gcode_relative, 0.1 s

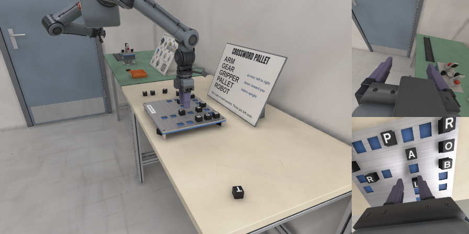R 270 -532 926, 0 0 -100, -2 -100 0, 38. L 0 636 1109, 0 91 -42, 100 0 -1, 94. Base. Camera -100 -1391 1324, 32 84 -45, 93 -36 -2

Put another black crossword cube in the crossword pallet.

T1 G91 G1 X-5.8 Y25.1 Z0.1 A0.0 B0.0 C-0.4 S37.7
